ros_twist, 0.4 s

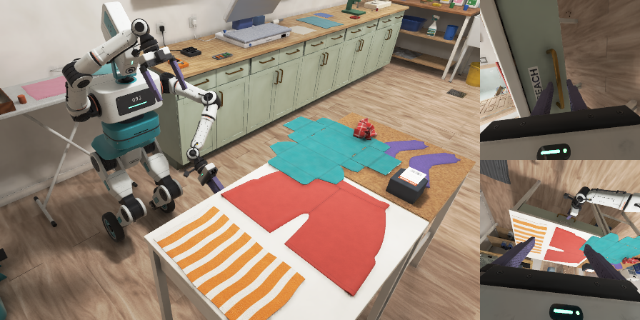R 492 -18 530, 52 9 -85, -18 98 0, 128. L 698 81 42, 87 1 -50, -50 0 -87, 35. Base. Camera 1545 -697 1099, -57 58 -59, 70 71 3

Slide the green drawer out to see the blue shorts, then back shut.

right_twist: {linear: {x: 0.000, y: 0.000, z: 0.000}, angular: {x: 0.00, y: 0.00, z: 0.00}}
right_gripper: {position: 0.128}
left_twist: {linear: {x: 0.034, y: 0.002, z: -0.019}, angular: {x: 0.00, y: 0.00, z: 0.00}}
left_gripper: {position: 0.035}
cmd_vel: {linear: {x: 0.000, y: 0.000}, angular: {z: 0.000}}
